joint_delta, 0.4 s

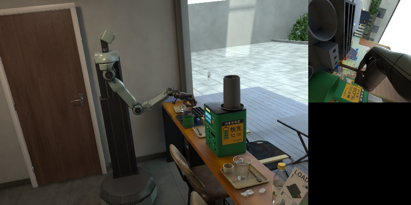R joints -87 24 93 -51 -62 -28, 305 658 150, 92 5 -38, -3 100 4, 0, tips 23 43 129, 25 67 131, 8 54 78, -14 51 70. Torso joints 672. Base. Camera 2286 30 881, -94 14 -31, 18 98 -11

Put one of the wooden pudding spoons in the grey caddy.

R506476506511544497500t501504498i500497498m500500500r500500500 B500500500
